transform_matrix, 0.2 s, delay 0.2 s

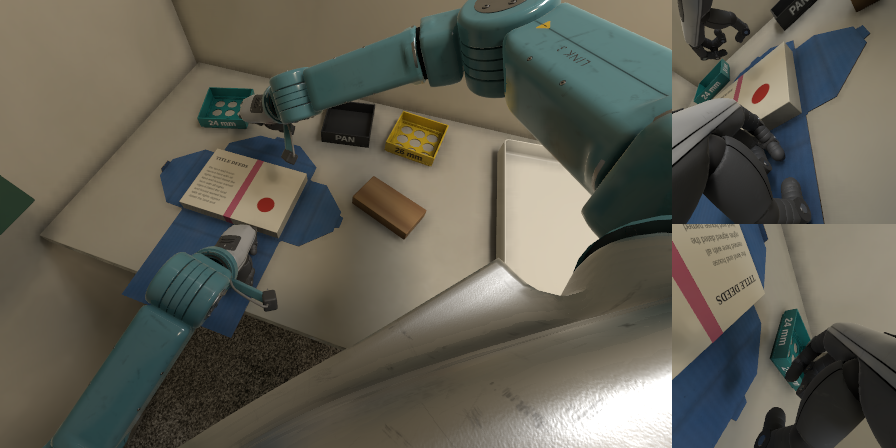R 651 -174 55, 36 -36 -86, 76 65 4, 19, tips 17 23 106, 17 71 107, 7 43 74. L 405 -13 -2, 4 -2 -100, -87 49 -5, 12, tips 17 -28 106, 18 -66 108, 6 -43 74. Base. Head -29 60. Camera 125 -33 547, 44 -25 -87, -49 -87 0
right matrix: -0.546 0.755 0.363 0.651 0.664 0.654 -0.363 -0.174 -0.511 0.043 -0.858 0.055; gripper: 0.019; thumb: 0.017 0.023 0.106; index: 0.017 0.071 0.107; middle: 0.007 0.043 0.074
left matrix: -0.487 -0.872 0.040 0.405 -0.873 0.487 -0.022 -0.013 0.000 -0.046 -0.999 -0.002; gripper: 0.012; thumb: 0.017 -0.028 0.106; index: 0.018 -0.066 0.108; middle: 0.006 -0.043 0.074
base: 0.000 0.000 0.000
head: -0.513 1.046

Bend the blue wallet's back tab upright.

right matrix: -0.428 0.872 0.237 0.654 0.782 0.489 -0.386 -0.176 -0.453 0.020 -0.891 0.054; gripper: 0.018; thumb: 0.017 0.024 0.106; middle: 0.007 0.044 0.074
left matrix: -0.487 -0.872 0.040 0.405 -0.873 0.487 -0.022 -0.013 0.000 -0.046 -0.999 -0.007; thumb: 0.018 -0.028 0.108; middle: 0.006 -0.043 0.073
